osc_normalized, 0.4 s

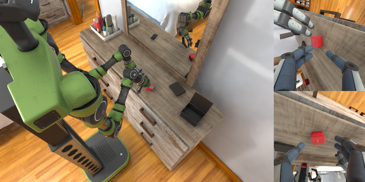R 529 -65 1057, 38 18 -91, -42 91 0, 80, tips 0 -49 146, 12 48 147, -12 48 147. L 553 38 1045, 20 -76 -62, -15 60 -79, 34, tips 0 26 145, 12 -25 146, -12 -25 146. Camera 46 -589 2055, 33 45 -83, 78 -63 -2

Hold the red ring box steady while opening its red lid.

[0.057, 0.007, -0.066, 0.016, -0.018, 0.007, -0.19, 0.000, 0.023, 0.000, 0.000, -0.021, 0.000, 0.000, -0.021, 0.000, 0.000, 0.000, 0.000, 0.000, 0.000, 0.000, 0.46, 0.000, 0.000, 0.000, 0.000, 0.000, 0.000, 0.000, 0.000, 0.000]
